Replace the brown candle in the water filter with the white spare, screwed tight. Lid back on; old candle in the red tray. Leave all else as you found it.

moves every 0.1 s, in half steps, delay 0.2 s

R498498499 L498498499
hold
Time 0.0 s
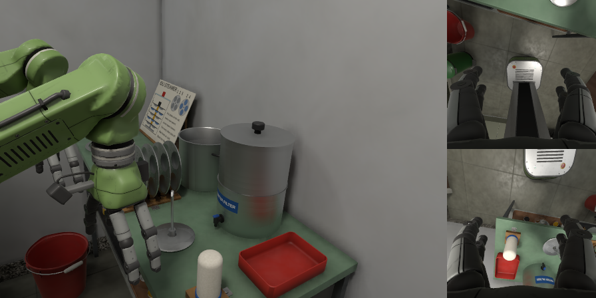C521 R463584348500600500428500570126t518426647i518574647m482574647r482426647e402544307 L410584402500600500572500430126t518574647i518426647m482426647r482574647e339536377

hold
Re502518501
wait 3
B502500499
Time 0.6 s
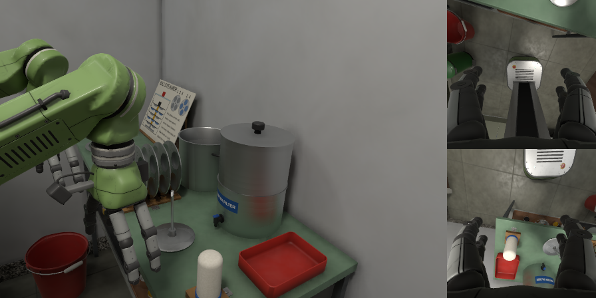C521 R463584348500600500428500570126t518426647i518574647m482574647r482426647e403545307 L410584403500600500572500430126t518574647i518426647m482426647r482574647e339536377

B509500496
L498500499 B519499490
B530498484
B540498479
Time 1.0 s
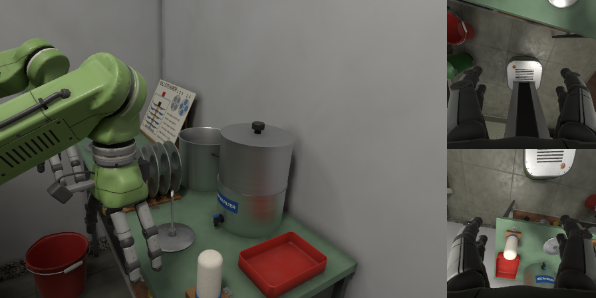C521 R464583349500600500429500570126t518426647i518574647m482574647r482426647e403545308 L411583403500600500571500430126t518574647i518426647m482426647r482574647e340536378

B548497476
B554497473
Re500516500 B557496471
R499500497e504518501 Le500498500 B558496470
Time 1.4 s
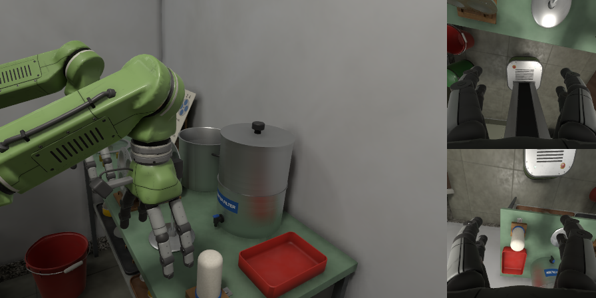C521 R479584353500600500433500574126t518426647i518574647m482574647r482426647e414545315 L429584411500600500567500426126t518574647i518426647m482426647r482574647e354536389

B555496471
B552497473
B547497476
B539498480
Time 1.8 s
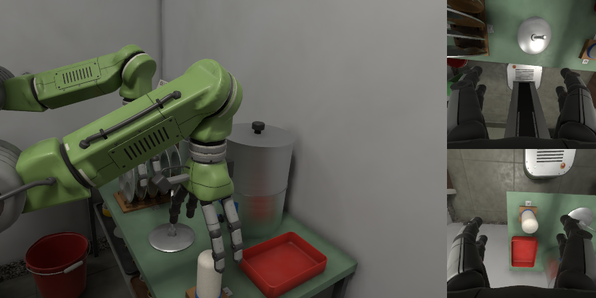C521 R499584358500600500440500580126t518426647i518574647m482574647r482426647e431547326 L454584420500600500560500420126t518574647i518426647m482426647r482574647e377536404

B529498485
B519499490
hold
hold
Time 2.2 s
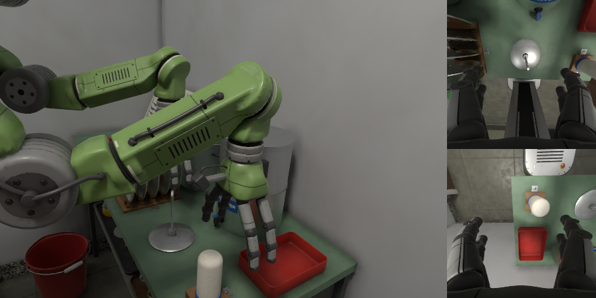C521 R512584361500600500444500583126t518426647i518574647m482574647r482426647e443547332 L471584424499600500556500417126t518574647i518426647m482426647r482574647e394536413

hold
hold
hold
hold
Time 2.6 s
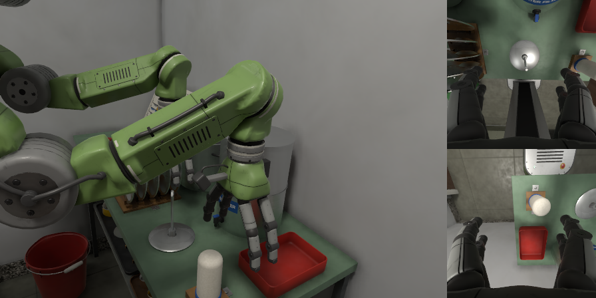C521 R511583360500600500444500583126t518426647i518574647m482574647r482426647e444547332 L470583424500600500556500417126t518574647i518426647m482426647r482574647e396536414

hold
hold
hold
hold
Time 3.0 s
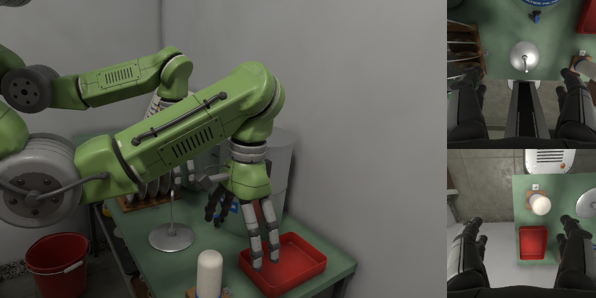C521 R512584360500600500444500583126t518426647i518574647m482574647r482426647e445547333 L471584424500600500556500417126t518574647i518426647m482426647r482574647e396536414

hold
R498504499 L498504499
R500518500e502518501 L500518500e502518501
R500532500e500532500 L500532500e500532500
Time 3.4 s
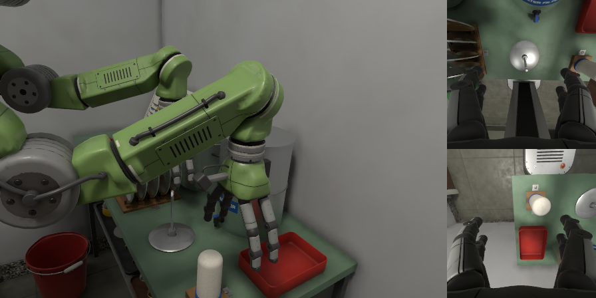C521 R512584360500600500444500583126t518426647i518574647m482574647r482426647e445547333 L471584424500600500556500417126t518574647i518426647m482426647r482574647e396536414

R498540499e500540500 L500540500e500540500
R497532501e500534500 L498532499e500536500
R497518501e502522501 L496518499e500522500
hold
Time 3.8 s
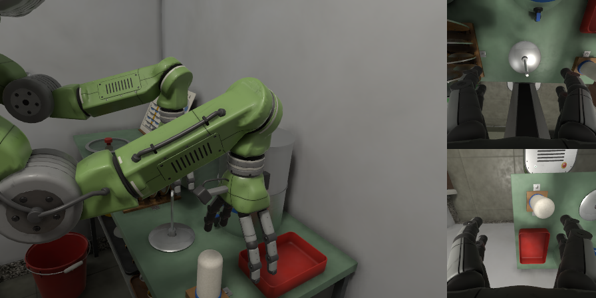C521 R512591360500600500444500583126t518426647i518574647m482574647r482426647e445552333 L471591424500600500556500417126t518574647i518426647m482426647r482574647e396541414

hold
hold
hold
R500494506500512500500t500504500i500496500m500496500r500504500 L507486505t500496500i500504500m500504500r500496500
R503486514500528500500t500509500i500491500m500491500r500509500e509488505 L519472507t500490500i500510500m500510500r500490500e510496502
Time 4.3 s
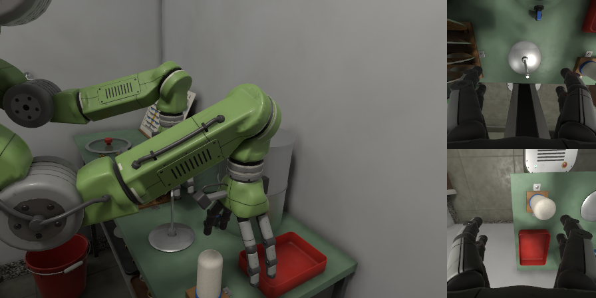C521 R512592360500600500444500583126t518426647i518574647m482574647r482426647e445555333 L471592424500600500556500417126t518574647i518426647m482426647r482574647e396544414

R509478522500546500500t500512500i500489500m500489500r500511500e507490505 L530458511499500497500t500488500i500512500m500512500r500488500e536492507
R509476527500558500500t500510500i500489500m500489500r500511500 L536450511499500497500t500490500i500511500m500511500r500489500
R509476529500566500500t500507500i500489500m500489500r500511500e516498508 L540442514499500497500t500493500i500511500m500511500r500489500e548480509
R508476531500570500500t500505500i500489500m500489500r500511500 L543438516499500497500t500495500i500511500m500511500r500489500
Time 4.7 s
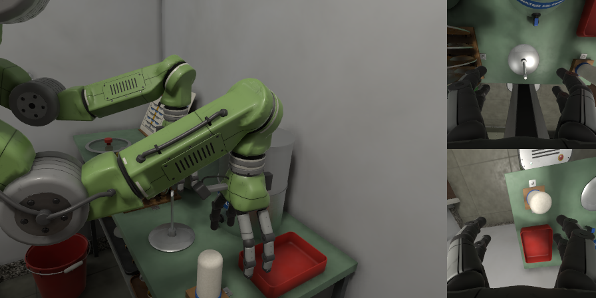C521 R513590362500600500456500590118t518433647i518567647m482567647r482433647e447553334 L474588425500600500556500417118t518567647i518433647m482433647r482567647e400543415

R508476526500572500500t500505500i500489500m500489500r500511500 L545438516497500497500t500495500i500511500m500511500r500489500
R506476525503572499500t500506500i500489500m500489500r500511500 L546436514498500495500t500494500i500511500m500511500r500489500
R506480524503572499500t500507500i500489500m500489500r500511500 L545438516t500493500i500511500m500511500r500489500
R506480524500572500500t500508500i500489500m500489500r500511500 L544440518t500492500i500511500m500511500r500489500
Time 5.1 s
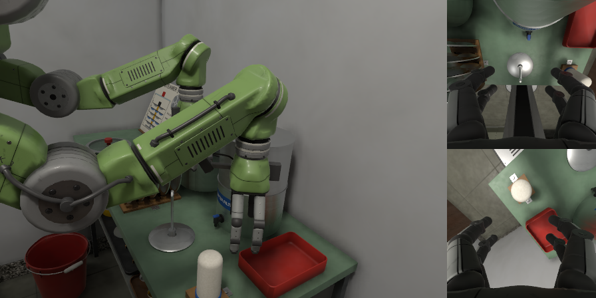C521 R515586368500600500502500600095t518443647i518554647m482554647r482446647e451550336 L483577428502600499556498417094t518557647i518447647m482447647r482553647e410537417

R508478524500572500500t500509500i500489500m500489500r500511500 L548442521501500498500t500491500i500512500m500512500r500488500
R506478524500572500500t500509500i500488500m500488500r500512500 L551446523t500491500i500505500m500505500r500495500
R506480524503572499500t500509500i500495500m500495500r500505500 L555454524t500491500i500505500m500505500r500495500
R506480524503572499500t500509500i500494500m500494500r500506500 L558460529t500491500i500503500m500503500r500497500
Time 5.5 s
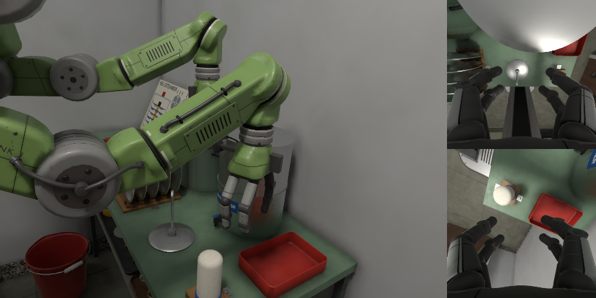C521 R517581373500600500551500586073t518451647i518541647m482541647r482459647e455546339 L493564432504600498556496417073t518548647i518460647m482460647r482540647e421527420

R506478524502572501500t500512500 L559466532502500501500t500498499i500507499m500507499r500493499
R506478525500572500500t500503499i500492498m500492498r500508498 L562472535t500488498i500521495m500521495r500479495
R507476528500574500500t500513497i500478494m500478494r500522494 L563480538504500501500t500496500i500501500m500501500r500499500
R509476529501572498500t500502500i500498500m500498500r500502500 L563486538t500489499i500510498m500510498r500490498
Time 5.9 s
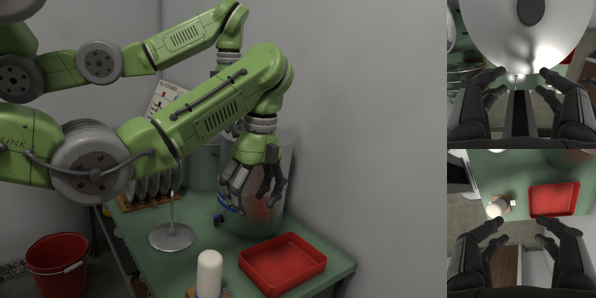C521 R519577378501600500587499550053t518463647i518532647m482532647r482468647e458542341 L505555437503600498556496417055t518537647i518466647m482466647r482534647e434519424

R509476529503568499500t500511498i500490498m500490498r500510498 L562488535502500501500t500502501i500490502m500490502r500510502
R508476526502560501500t500498501i500511502m500511502r500489502 L556490533502500501500
R505478521502546501500 L542494526502500501500
R503482516500534500500i500510502m500510502r500490502 L529496519
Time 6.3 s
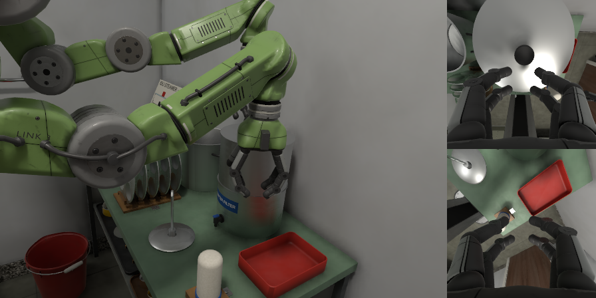C521 R521572385501600500600499495032t518473646i518521645m482521645r482479645e461538345 L520551446501600499556499417036t518528646i518476645m482476645r482524645e447511428

R498490510501518498500 L514498509i500498500m500498500r500502500e516486508
hold
R496498501500500500500
hold
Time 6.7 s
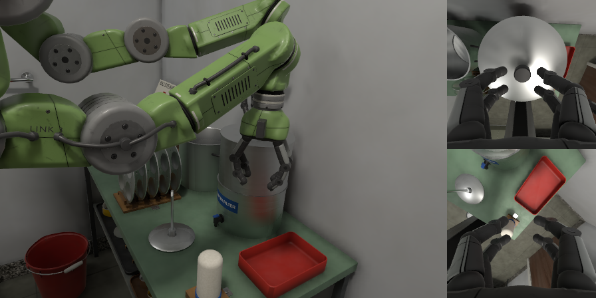C521 R523569389501600500595499470042t518471646i518529647m482529647r482471647e463535347 L527550450499600500556500417049t518533647i518468646m482468646r482532646e454506431

R498498499
hold
hold
hold
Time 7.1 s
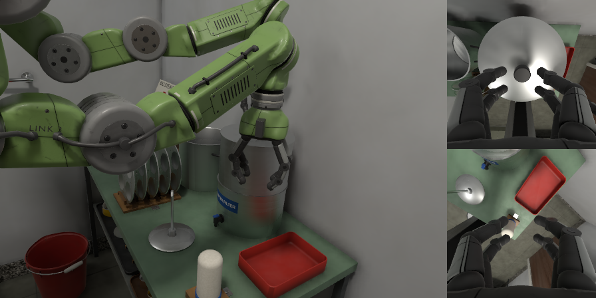C521 R522569389501600500595500469042t518471646i518529647m482529647r482471647e463535347 L527550450500600500556500417050t518533647i518467646m482467646r482533646e454506431

L494498500
hold
R496498499
hold
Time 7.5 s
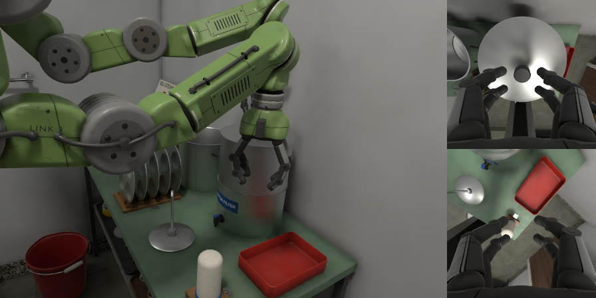C521 R523569389501600500595500470042t518471646i518529647m482529647r482471647e463535347 L527550450500600500556500417050t518533647i518467646m482467646r482533646e454506431

hold
L498508499t500495500i500505500m500505500r500495500
L498518499
L498526499t500495500i500505500m500505500r500495500
L498526499t500495500i500505500m500505500r500495500
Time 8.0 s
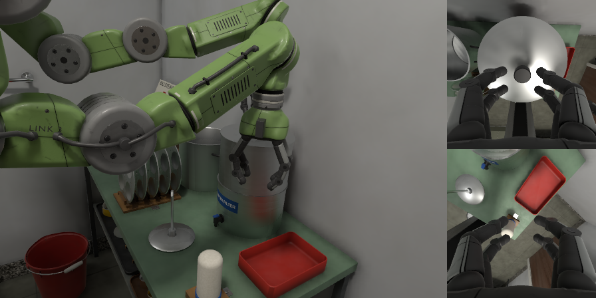C521 R523569389501600500595500470042t518471646i518529647m482529647r482471647e463535347 L527552450500600500556500417045t518530647i518469646m482469646r482531647e454507431

L498524499500500500500t500495500i500505500m500505500r500495500
L497522497t500495500i500505500m500505500r500495500
L496514499t500495500i500505500m500505500r500495500
Lt500495500i500505500m500505500r500495500
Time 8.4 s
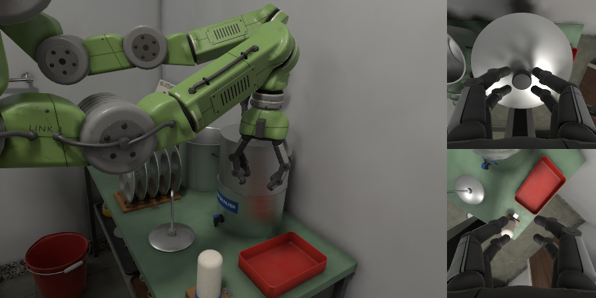C521 R523569389501600500595500470042t518471646i518529647m482529647r482471647e463535347 L527557450500600500556500417033t518524647i518475646m482475646r482525646e454510431

Lt500495500i500505500m500505500r500495500
Lt500495500i500505500m500505500r500495500
Lt500495500i500505500m500505500r500495500
Lt500495500i500505500m500505500r500495500
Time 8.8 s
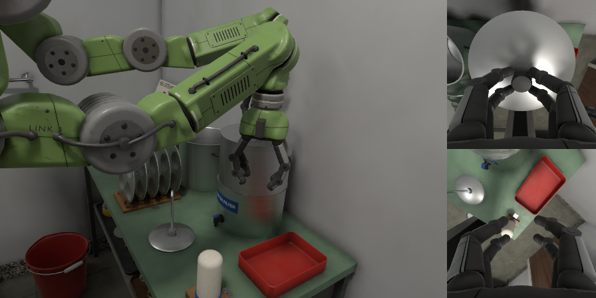C521 R523569389501600500595500470042t518471646i518529647m482529647r482471647e463535347 L527558450500600500556500417021t518518647i518481646m482481646r482519646e454512431

Lt500500499i500505500m500501500r500500499
Lt500498499i500501499m500502499r500498499
Lt500487495i500516493m500518493r500482493
Lt500476488i500530483m500532483r500467483
L496496499t500471483i500538475m500540474r500459474
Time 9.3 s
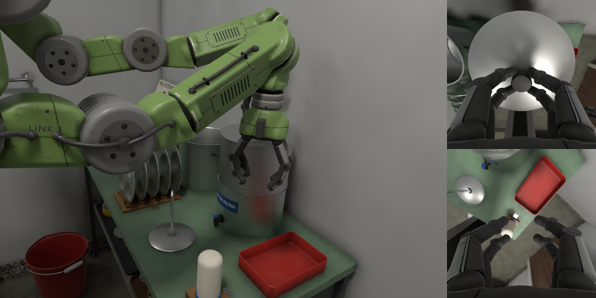C521 R523569388501600500595500470042t518471646i518529647m482529647r482471647e463535347 L527558450500600500556500417015t519516647i518485647m482483647r482518647e454512431

L496484499t499473484m500538475r500462476
R497496503 L496470499t498475486i500536477
R498486523503498499500 L497464501t498476486m500536477
R501474549505496498500 L492464504500498500500
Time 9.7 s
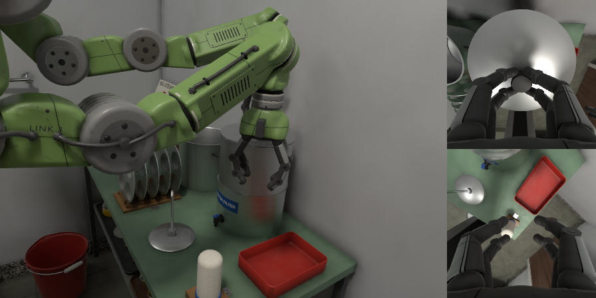C521 R523569389501600500595500470042t518471646i518529647m482529647r482471647e463535347 L527558450500600500556500417005t520509644i518488645m482488645r482513645e454511431

R503462573507494498500 L478468520500492500500
R504452591506490500500 L460476541500486500500
R502448601503488503500 L439486563499480502500
R501450604501488503500 L424490577500476500500
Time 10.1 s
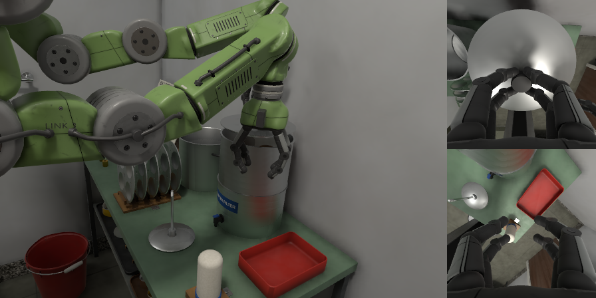C521 R523565397501600503596500472042t518471646i518529647m482529647r482471647e467532351 L526551451500600500558500418005t521509644i518488645m482488645r482513645e453507431

R502460607499488502500 L415492584500474500500
R502472607498488499500 L414496586498474499500
R504482608499490497500 L415498584498474499500
R507488605499490497500e533478584 L415502582498474499500t497477487i501536477m501536477r501463477
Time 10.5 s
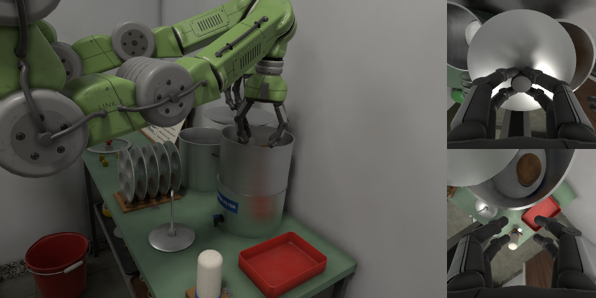C521 R525556419498600503598502480042t518471646i518529647m482529647r482471647e475522366 L512549465501600500570500428005t521509644i518488645m482488645r482513645e443509437

R507492587497492497500e523474572 L417504583497474501500
R505494563 L417506583499476502500
R501496532501498496500 L418506581501478503500i501536477m501536477r501463477
L420510575501480503500i501536477m501536477r501464477
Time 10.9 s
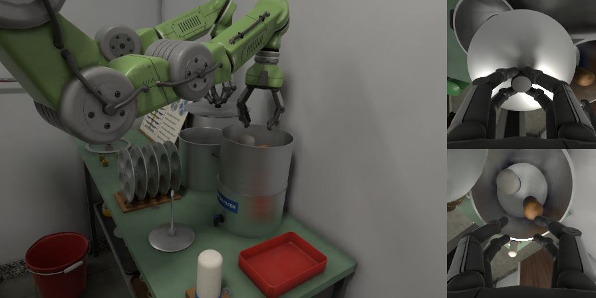C521 R526553440499600500599501487042t518471646i518529647m482529647r482471647e481515382 L496550483502600498582498442005t520509645i518488645m482488645r482513645e433511443

L434510559503486503500i501536477m501536477r501464477
L451506542503490503500i501536477m501536477r501463477
L473502522i501536477m501536477r501463477
Li502536477m502536477r502464477
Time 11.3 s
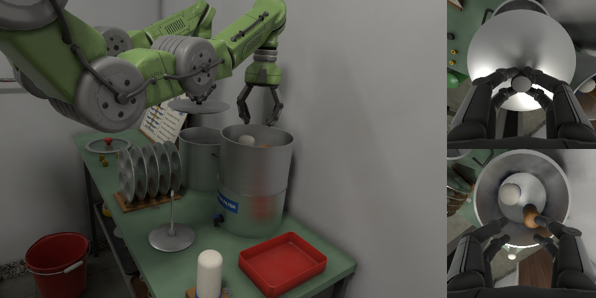C521 R526552445500600500599500488042t518471646i518529647m482529647r482471647e482515386 L480552499501600499589499454005t520509645i518488645m482488645r482513645e425513449

Li502536477m502536477r502464477
Li502536477m502536477r502464477
Li502536477m502536477r502463477
Lt497477487i502536477m502536477r502463477
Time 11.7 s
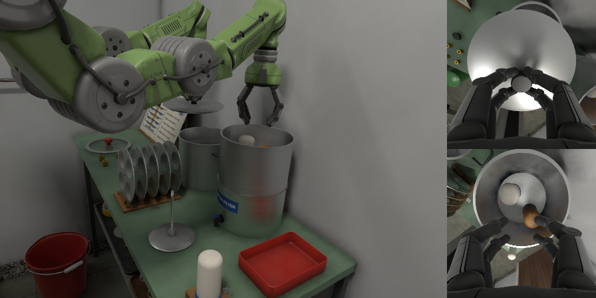C521 R526553445500600500599500488042t518471646i518529647m482529647r482471647e482515386 L477553502500600500590500456005t520509645i518488645m482488645r482513645e424513450

L498496493i502536477m502536477r502463477
R498498493 L499494491i502536477m502536477r502463477
R498498493 Li502536477m502536477r502463477
L499496496i502536477m502536477r502463477
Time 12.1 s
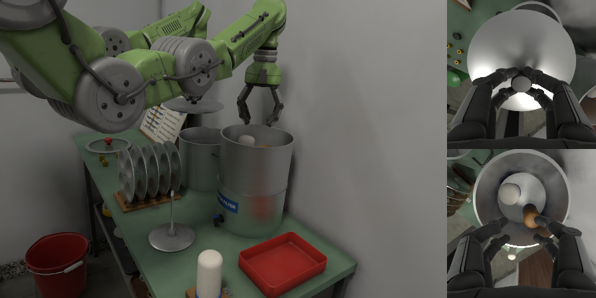C521 R526553445500600500599500488042t518471646i518529647m482529647r482471647e482515386 L477553502500600500590500456005t520509645i518488645m482488645r482513645e424513450

Li502536477m502536477r502463477
Li502536477m502536477r502463477
R502502494 Li502536477m502536477r502463477
R513516488500504500500 Li502536477m502536476r502463476
R526534482500508500500 Lt496477487i503536477m503536476r503463476
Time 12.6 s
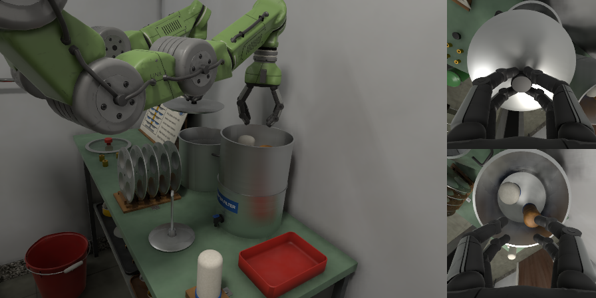C521 R526553444500600500599500488042t518471646i518529647m482529647r482471647e482515385 L477553502500600500590500456005t520509645i518488645m482488645r482513645e424513450

R533548478500510500500 Li503536477m503536476r503463476
R532550477500510500500 Li503536477m503536477r503463477
R521544484 Li503536477m503536477r503463477
R508534490500504500500 Li503536477m503536477r503463477
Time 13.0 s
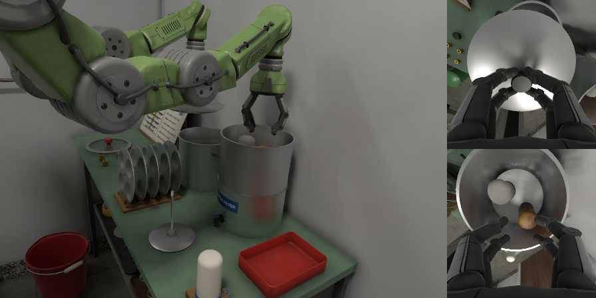C521 R530557442500600500599500484042t518471646i518529647m482529647r482471647e484521385 L477552502500600500590500456005t520510645i518488645m482488645r482513645e424513450

R499528496 Li503536477m503536476r503463476
R497522497 Li503536477m503536476r503463476
R497520497 Li503536477m503536476r503463476
R498520495 Li503536477m503536476r503463476
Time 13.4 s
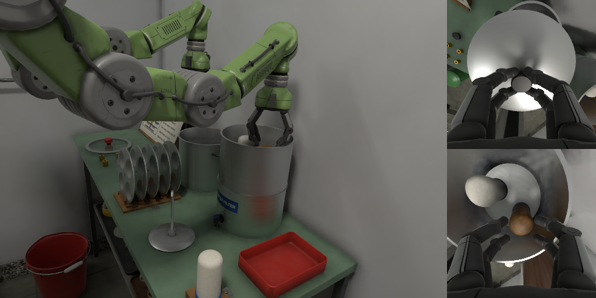C521 R534567440500600499598500480042t518471646i518529647m482529647r482471647e486529384 L477552502500600500590500456005t520510645i518488645m482488645r482513645e424513450

Li503536477m503536476r503463476
Li503536477m503536476r503463476
Rm500502500 Li503536477m503536476r503463476
R500498494502500501500m500503500 Li503536477m503536476r503463476
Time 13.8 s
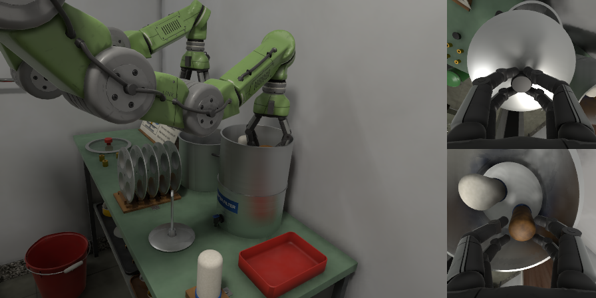C521 R534571440500600499598500480042t518471646i518529647m482528647r482471647e486533385 L477553502500600500590500456005t520510645i518488645m482488645r482513645e424513450

Li503536477m503536476r503463476
Li503536477m503536476r503463476
Rt500503500i500496500m500501500r500504500 Li503536477m503536476r503463476
Rt500504500i500495500r500505500 Li503536477m503536476r503463476
Rt500504500i500495500r500505500 Li503536477m503536476r503463476
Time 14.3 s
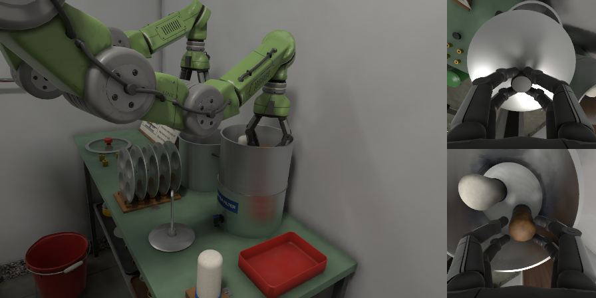C521 R534571440500600500598500480042t518471646i518529647m482528646r482471647e486534384 L477552502500600500590500456005t520510645i518488645m482488645r482513645e424513450

Rt500504500i500495500m500501500r500505500 Li504536477m504536476r504463476
Rt500504500i500495500r500501500 Li504536477m504536476r504463476
Rt500504500i500500499 Li504536477m504536476r504463476
Rt500502500i500495499m500496500r500505499 Li504536477m504536476r504463476
Rt500513495i500478492m500479494r500523492 Li504536477m504536476r504463476
Rt500524489i500463482m500464484r500537482 Li504536477m504536476r504463476
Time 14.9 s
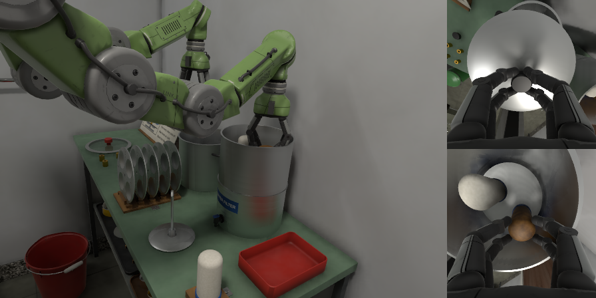C521 R534571440500600500598500480032t518477647i518525647m482527646r482474647e486534384 L477552502500600500590500456005t520510645i518488645m482488645r482513645e424513450

Rt500526487i500462480m500463482r500539480 Li504536477m504537476r504463476
R498502495500496500500t500519491i500468484m500470486r500534484 Li504536477m504537476r504463476
R498502495500484500500t499519492i500467484m500469485r500535483 Li504536477m504537476r504463476
R498502495500468500500i500466483m500468485 Lt496477487i504536477m504536476r504463476
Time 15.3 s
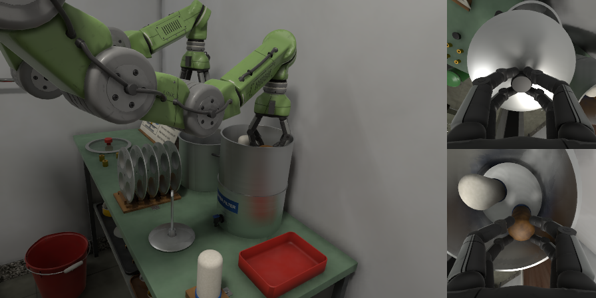C521 R534571440500600500598500480022t519482644i518521646m482522646r482477646e486533384 L477552502500600500590500456005t520510645i518488645m482488645r482513645e424513450

R498502495500448500500t499520491i500465482m500467484r500537482 Li504536477m504537476r504463476
R498502495500440500500t499521490i500464481m500466483r500538481 Li504536477m504537476r504463476
R498502495500460500500t499522490i500463480m500465482r500539480 Li504536477m504537476r504463476
R499502496500484500500t499522489i500462479m500464481r500540479 Li504536477m504537476r504463476
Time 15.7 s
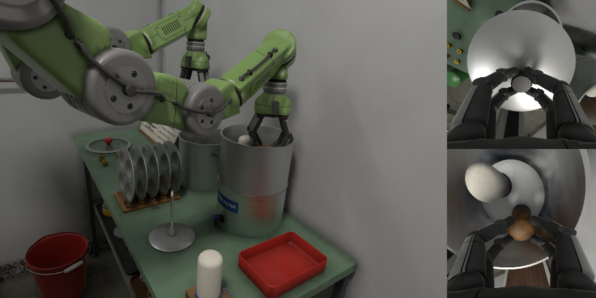C521 R534571440500600500600500506022t520483644i518521646m482522646r482477646e486533384 L477552502500600500590500456006t520510645i518488645m482488645r482513645e424513450

Rt499523489i500461478m500463480r500541478 Li504536477m504537476r504463476
Li504536477m504537476r504463476
R498502495500492500500 Li504536477m504537476r504463476
R498502495500472500500 Li504536477m504537476r504463476
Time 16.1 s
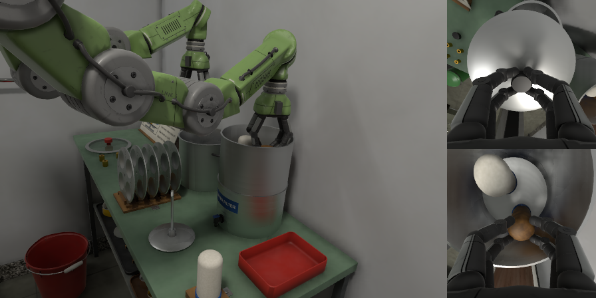C521 R534571440500600500598500518022t520483644i518521646m482522646r482477646e486533384 L477552502500600500590500456006t520510645i518488645m482488645r482513645e424513450

R498502495500446500500 Li504536477m504537476r504463476
R498502495500412500500 Li505536477m504537476r504463476
R499502496500390500500 Li505536477m505537476r505463476
R499502496500380500500 Li505536477m505537476r505463476
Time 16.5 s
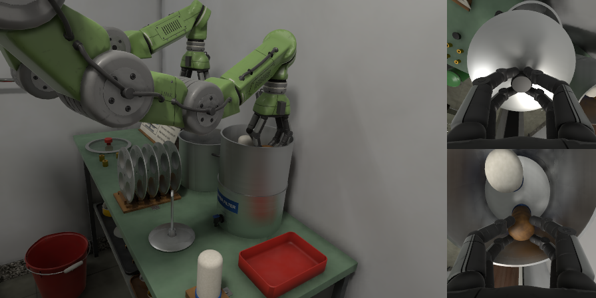C521 R534571440500600500593500536022t520483644i518521646m482522646r482477646e486532384 L477552502500600500590500456006t520510645i518488645m482488645r482513645e424513450

R499502496500378500500 Li505536477m505537476r505463476
R499502496500376500500 Li505536477m505537476r505463476
R499502496500376500500 Li505536477m505537476r505463476
R499502497500376500500 Li505536477m505537476r505463476
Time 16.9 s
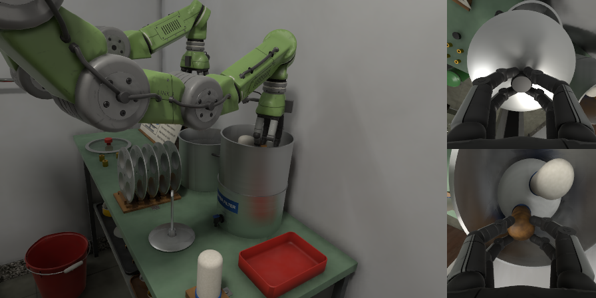C521 R534571440500600500529500596022t520483644i518521646m482522646r482477646e486530384 L477552502500600500590500456006t520510645i518488645m482488645r482513645e424513450

R501502498500378500500 Li505536477m505537476r505463476
R501502498500378500500 Li505536477m505537476r505463476
R501502498502378501500 Li505536477m505537476r505463476
R501502498502376501500 Li505536477m505537476r505463476
